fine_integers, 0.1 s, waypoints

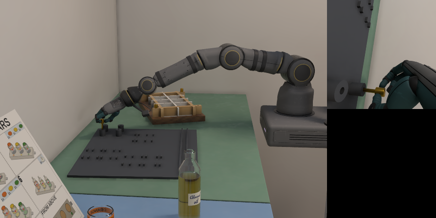R 769 149 898, 58 -31 -75, 62 76 17, 7, tips 15 24 90, 15 52 92, 5 36 62. Base. Camera 368 1724 1370, 11 -96 -25, -99 -11 -1
76888,14913,89818,8880,22582,-989,718,1469,2424,9041,1496,5156,9203,541,3648,6213,0,0,0

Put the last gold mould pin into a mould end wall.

76956,14955,89836,8920,22604,-955,247,1468,2721,9040,1595,4660,9203,540,3631,6163,27,0,0
